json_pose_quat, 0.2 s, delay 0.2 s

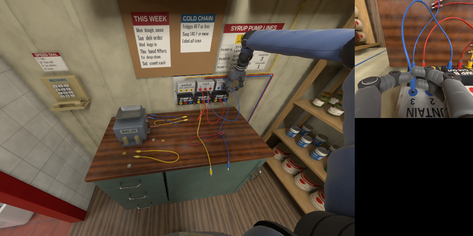R 930 -548 1151, 17 -2 -99, 9 100 0, 1, tips 0 -15 158, 15 4 160, -15 13 161. Base. Camera 142 -20 1602, 75 -10 -65, -13 -99 0
{"arm": {"position": [0.930, -0.548, 1.151], "rotation": [0.084, 0.043, 0.996, -0.005], "gripper": 0.001, "thumb": [0.000, -0.015, 0.158], "index": [0.015, 0.004, 0.160], "middle": [-0.015, 0.013, 0.161]}, "base": [0.000, 0.000, 0.000]}

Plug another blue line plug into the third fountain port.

{"arm": {"position": [0.939, -0.549, 1.151], "rotation": [0.085, 0.043, 0.995, -0.005], "gripper": 0.000, "thumb": [0.000, -0.001, 0.150], "index": [0.015, -0.008, 0.153], "middle": [-0.015, 0.000, 0.154]}}
